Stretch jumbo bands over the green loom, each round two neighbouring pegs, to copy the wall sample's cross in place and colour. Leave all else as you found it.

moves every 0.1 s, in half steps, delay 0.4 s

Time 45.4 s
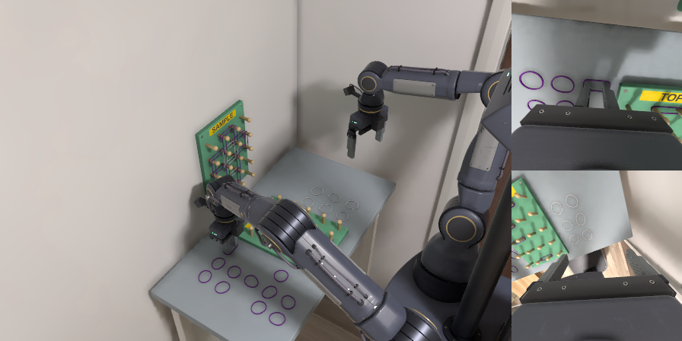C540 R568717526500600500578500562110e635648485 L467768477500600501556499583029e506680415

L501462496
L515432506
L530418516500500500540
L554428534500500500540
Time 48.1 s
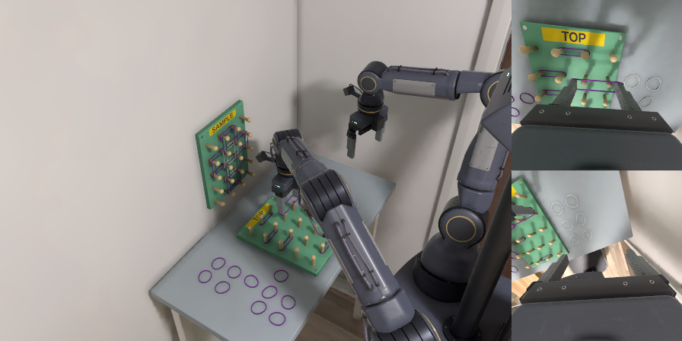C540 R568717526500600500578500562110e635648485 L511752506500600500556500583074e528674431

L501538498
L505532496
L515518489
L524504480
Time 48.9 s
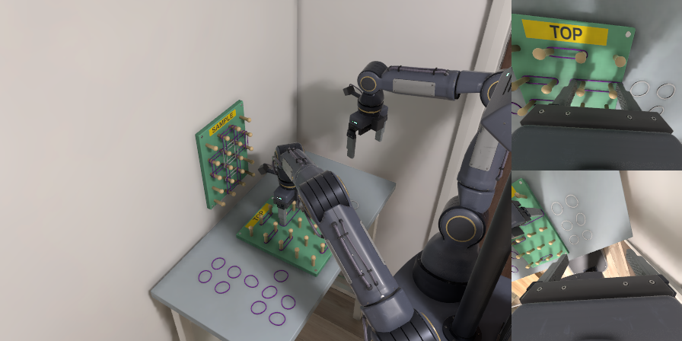C540 R568717526500600500578500562110e635648485 L512764505500600500556500583074e527676433

L509498494497500498490
L509498491497500498490
L509500491
L507498493498500499490
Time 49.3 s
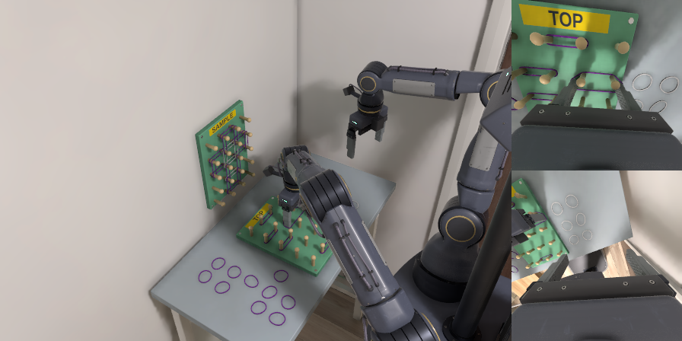C540 R568717526500600500578500562110e635648485 L515763503499600501556499583074e527674430

L507500493498500499490
L506498495500500497490
L505498496498500496490
L503498495498500499490
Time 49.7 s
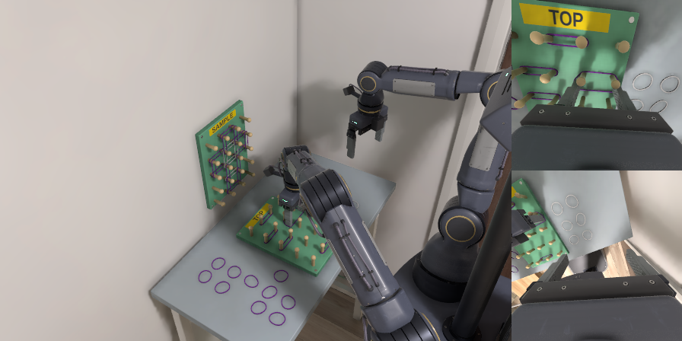C540 R568717526500600500578500562110e635648485 L515763503499600501556500583062e528674430

L505500496498500499490
L505498496498500499490
L505498496498500499490
L506498495498502499490
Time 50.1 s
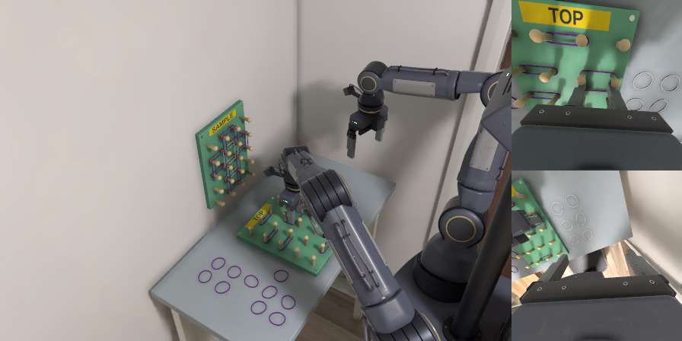C540 R568717526500600500578500562110e635648485 L516763502499600501556500583040e528674430

hold
L503500495500500497500
hold
L502498497
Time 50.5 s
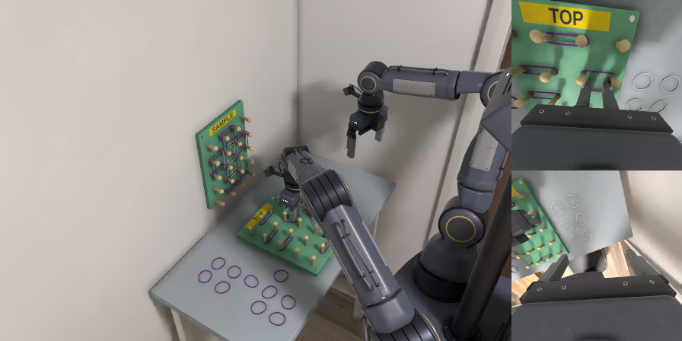C540 R568717526500600500578500562110e635648485 L515763502499600501556500583020e528674431

L499496502
L491494506
L483492510
L479490512500500500500
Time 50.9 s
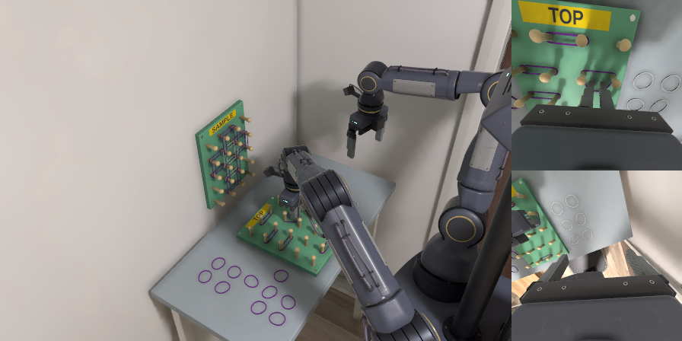C540 R568717526500600500578500562110e635648485 L516763502499600501556500583010e528674430

L471488516
L465484522
L482464512
L490436503
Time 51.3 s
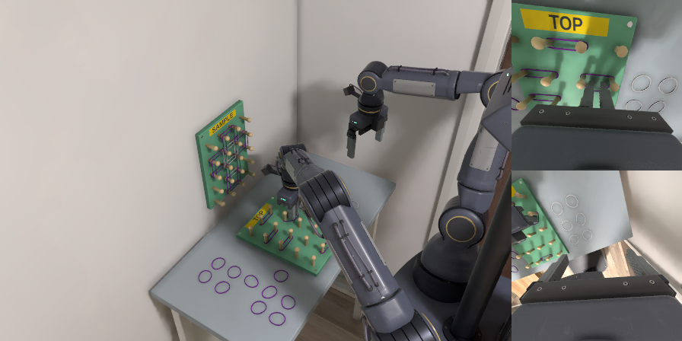C540 R568717526500600500578500562110e635648485 L514763504500600500556500583010e527675432

L497448500
L498480499
hold
hold
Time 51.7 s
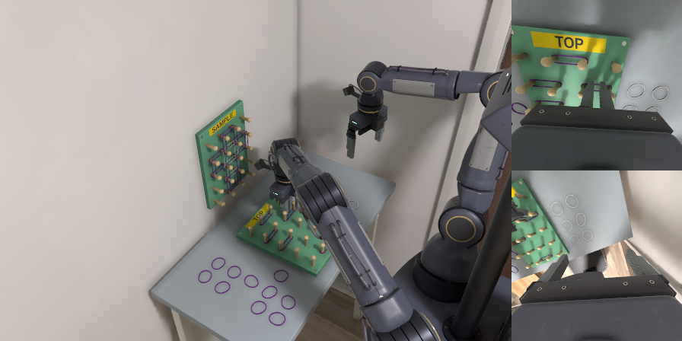C540 R568717526500600500578500562110e635648485 L509759507500600500556500583010e526678433

L496492485500500500490
L489484470
L476486444
L465492421
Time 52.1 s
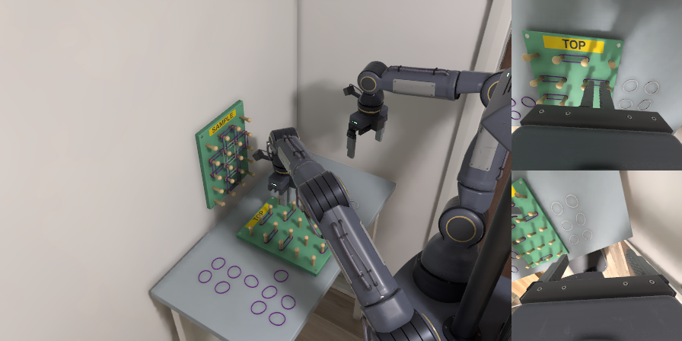C540 R568717526500600500578500562110e635648485 L508752508500600500556500583010e527677433

L459496409
L459498407
L460500408
L460498408
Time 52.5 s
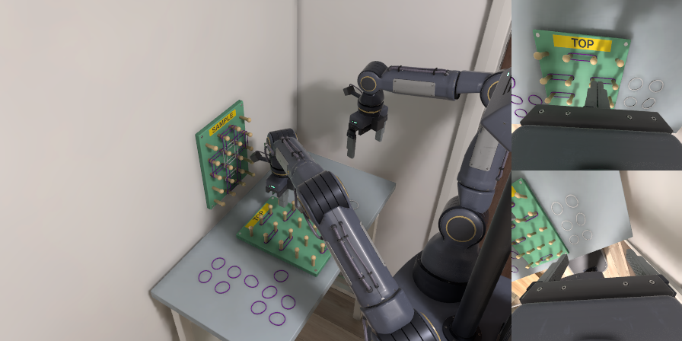C540 R568717526500600500578500562110e635648485 L506750502500600500556500583000e525673428

L459500407
L460502405
L460508408
L462516409
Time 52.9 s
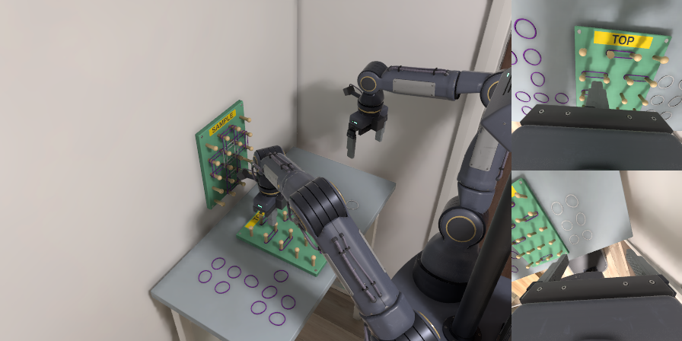C540 R568717526500600500578500562110e635648485 L497750482500600500556500583000e521664412

L465534418
L472546433
L480546456
L491536481
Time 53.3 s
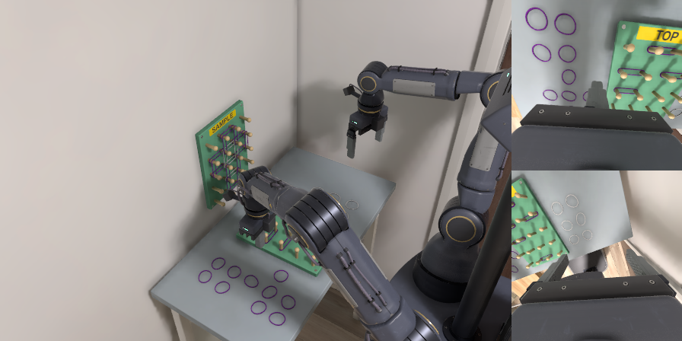C540 R568717526500600500578500562110e635648485 L488751462500600501556500583000e519659398

L499522494
hold
hold
hold
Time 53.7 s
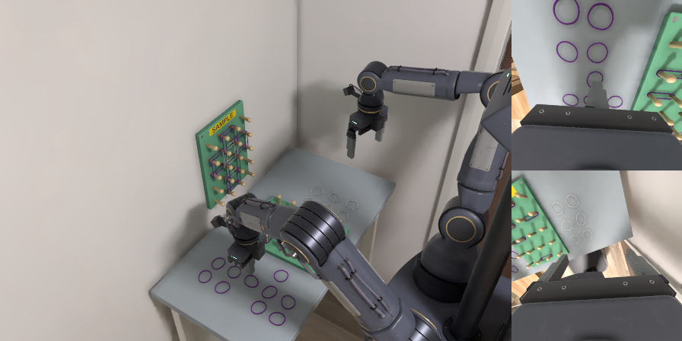C540 R568717525500600500578500562110e635648485 L481760448500600500556500583000e516659392

hold
hold
L503498500
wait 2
L500500500
hold
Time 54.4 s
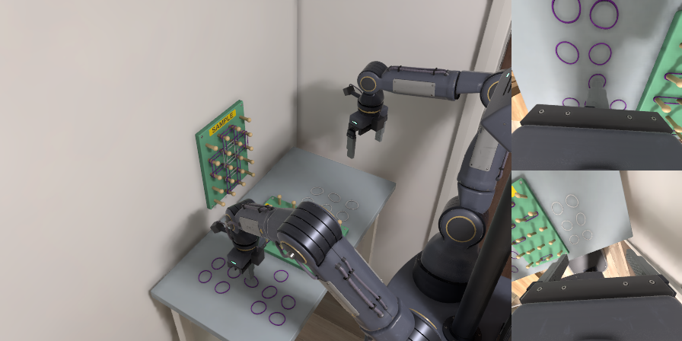C540 R568717526500600500578500562110e635648485 L481762448500600500556500583000e516660392

L501500498
L505510496
L506522495
L503524495
L501518498
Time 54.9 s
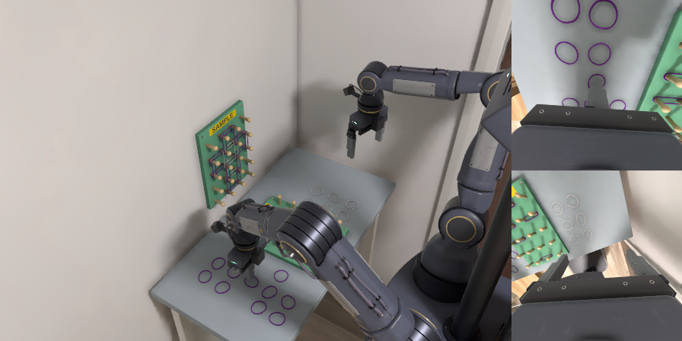C540 R568717526500600500578500562110e635648485 L481763448500600500556500583000e515660393

L501512498
L501508498500500500532
hold
hold
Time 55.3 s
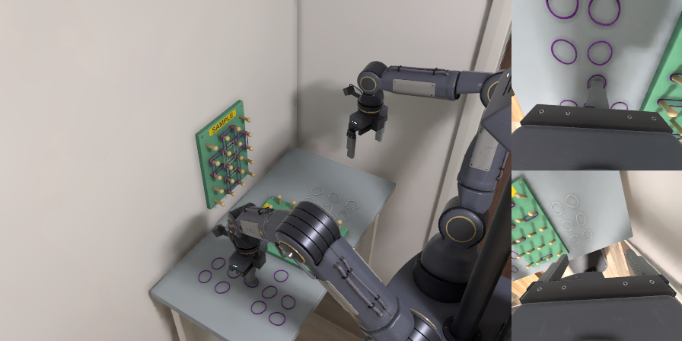C540 R568717526500600500578500562110e635648485 L482766447500600500556500583000e515661393

hold
hold
hold
L496502492
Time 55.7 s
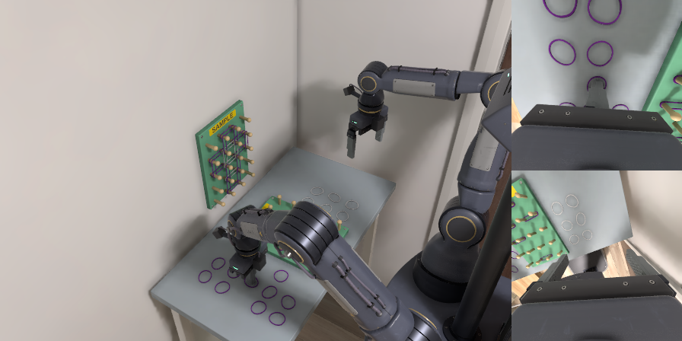C540 R568717526500600500578500562110e635648485 L482768448500600500556500583000e514662394

L496486492
L501464496
L510432510
L521416525500500500540e523480485
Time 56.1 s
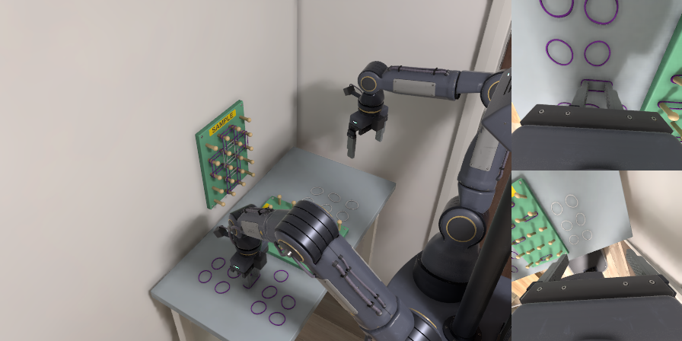C540 R568717526500600500578500562110e635648485 L482768448500600500556500583031e514662394

L540430548500500500540
L556456567500500500540
L565478581500500500540
L567492582500500500540
